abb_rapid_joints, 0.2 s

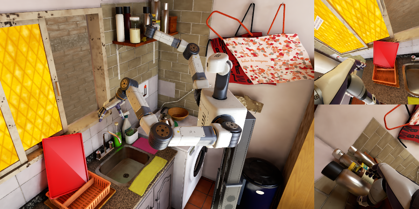R joints -5 131 16 67 35 -92 158, 389 -758 982, 44 -90 0, -90 -44 0, 67, tips 15 6 125, 21 87 125, 4 88 125, -12 88 121, -28 90 109. L joints 95 11 -66 76 55 -97 57, 643 -2 598, 0 0 -100, -100 0 0, 96, tips 15 12 123, 21 -106 124, 4 -106 125, -13 -107 122, -28 -104 102. Torso joints 939. Base. Camera 495 1033 1211, -9 -88 -46, -100 9 1
T_ROB_R: MoveAbsJ [-5.1,130.6,16.0,67.0,35.3,-92.5,158.3], vmax, fine, tool0;
T_ROB_R: g_MoveTo 66.6;
T_ROB_R: Set_thumb [14.9,6.0,124.6];
T_ROB_R: Set_index [20.7,87.3,125.1];
T_ROB_R: Set_middle [4.2,87.9,125.2];
T_ROB_R: Set_ring [-12.1,88.2,121.5];
T_ROB_R: Set_little [-27.9,90.1,108.6];
T_ROB_L: MoveAbsJ [95.3,10.7,-66.1,76.2,55.5,-97.2,56.6], vmax, fine, tool0;
T_ROB_L: g_MoveTo 96.0;
T_ROB_L: Set_thumb [15.1,12.0,123.1];
T_ROB_L: Set_index [21.1,-105.7,124.2];
T_ROB_L: Set_middle [4.0,-106.2,125.3];
T_ROB_L: Set_ring [-12.5,-106.9,121.5];
T_ROB_L: Set_little [-28.1,-104.4,102.2];
Set_torso [938.6];
Set_base [0.0,0.0,0.0];

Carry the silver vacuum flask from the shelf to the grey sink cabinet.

T_ROB_R: MoveAbsJ [-8.7,130.7,17.0,61.4,35.4,-88.6,158.0], vmax, fine, tool0;
T_ROB_R: g_MoveTo 66.8;
T_ROB_R: Set_thumb [14.9,6.0,124.2];
T_ROB_R: Set_index [20.7,87.2,125.6];
T_ROB_R: Set_middle [4.2,88.1,125.2];
T_ROB_R: Set_ring [-12.1,88.0,121.5];
T_ROB_R: Set_little [-26.9,89.2,108.6];
T_ROB_L: MoveAbsJ [95.3,11.0,-66.0,76.7,55.5,-97.4,56.8], vmax, fine, tool0;
Set_base [0.1,-0.1,0.0];
